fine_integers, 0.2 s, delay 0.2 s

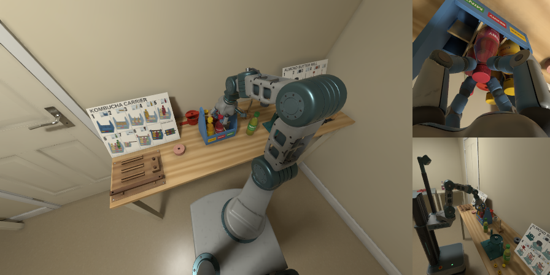R 555 -41 183, 31 8 -95, 6 99 10, 30, tips 0 -24 155, 25 0 156, 0 25 156, -25 0 156. Base. Camera 13 149 733, 59 -11 -80, -19 -98 0
55493,-4127,18269,1137,28194,1335,2956,0,-2376,15541,2499,0,15613,0,2481,15628,-2510,0,15646,0,0,0

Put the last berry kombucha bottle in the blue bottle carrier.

54955,-4812,21643,1700,28114,912,2878,0,-2391,15541,2510,0,15603,0,2448,15601,-2493,0,15625,0,1,0
